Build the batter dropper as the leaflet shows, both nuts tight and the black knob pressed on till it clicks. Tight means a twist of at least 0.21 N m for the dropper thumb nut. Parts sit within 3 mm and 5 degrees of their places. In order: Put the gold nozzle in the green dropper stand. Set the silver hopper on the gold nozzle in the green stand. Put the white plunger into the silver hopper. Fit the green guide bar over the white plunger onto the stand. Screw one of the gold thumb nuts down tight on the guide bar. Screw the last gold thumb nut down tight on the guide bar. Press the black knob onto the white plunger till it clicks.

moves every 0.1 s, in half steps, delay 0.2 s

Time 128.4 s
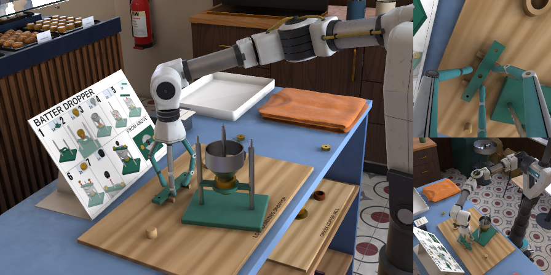C526 R470684559500600500587500451050t500469700i527516699m473516699e556589573

Rt500512497
Rt500510498
Rt500511497i500498500
Ri500496500m501497500
Ri500493500m501494500
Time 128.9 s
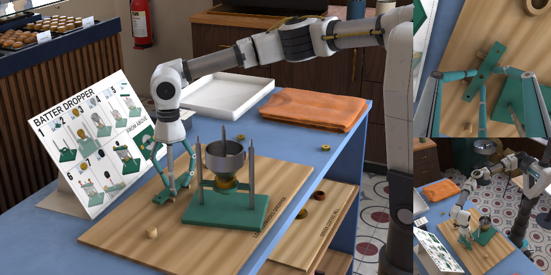C526 R469684559500600500587500451040t500481697i525517700m475516700e556589573

Ri499490499m501492499
Ri498490499m501490499
hold
hold
R501476496
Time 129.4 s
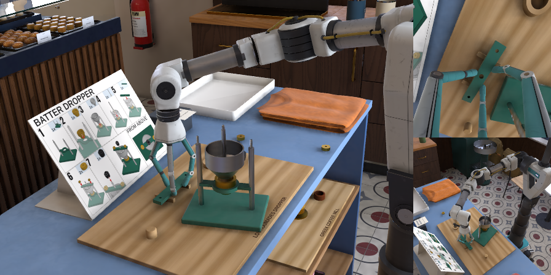C526 R470684559500600500587500451039t500481697i525515700m475516700e556589573

R501450496500498500500
R503410497500496500500
R506382493500492500500
R508364492500488500500
R513360489501482498500
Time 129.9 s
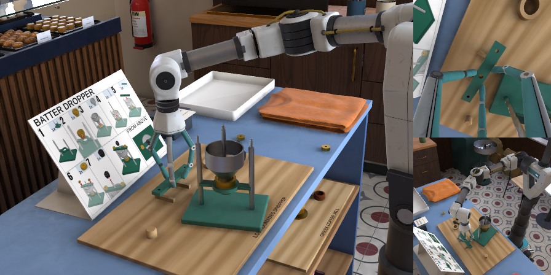C526 R470675559500600500588500452039t500481697i525515700m475515700e556585574

R519360484501474498500
R526362480501464498500
R534366474500452500500
R539374471500444500500
R543392468500436500500
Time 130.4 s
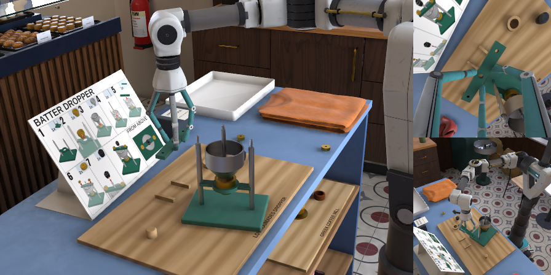C526 R473646557500600500595500469039t500481697i525515700m475515700e559570580

R546410466501434498500
R546432464501432498500
R546444464501432498500
R546458464501432498500
R546466466501432498500
